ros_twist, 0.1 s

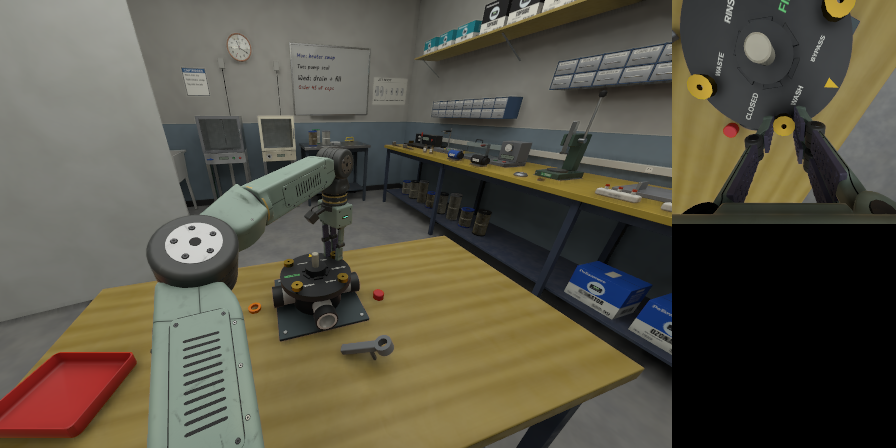R 741 -301 117, 0 0 -100, 98 18 0, 24. Base. Camera 238 -43 469, 80 -42 -43, -46 -89 0

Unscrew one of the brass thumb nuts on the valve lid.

twist: {linear: {x: 0.000, y: 0.000, z: 0.000}, angular: {x: 0.00, y: 0.00, z: -0.60}}
gripper: {position: 0.035}
cmd_vel: {linear: {x: 0.000, y: 0.000}, angular: {z: 0.00}}
